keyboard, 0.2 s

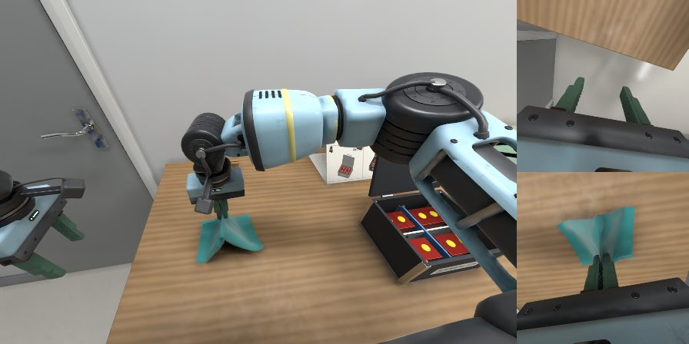R -88 371 275, -1 100 0, -98 -1 -22, 3. L -356 335 159, 0 100 0, 24 0 -97, 60. Base. Head -11 41. Camera 482, 0 66 76, 100 0 0

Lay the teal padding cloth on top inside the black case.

R> r39 x3
